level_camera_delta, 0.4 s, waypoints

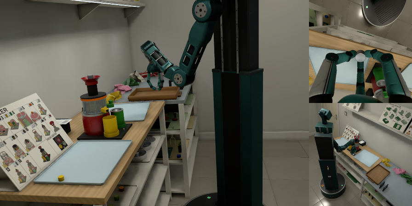R -17 365 1680, 0 100 0, -43 0 -90, 21, tips 0 -20 152, 17 10 152, -14 8 152. Base. Camera 1320, -2 26 96, 100 9 0

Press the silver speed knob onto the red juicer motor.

R500500499500500500485t500515493i481486488m519490489 B547502553
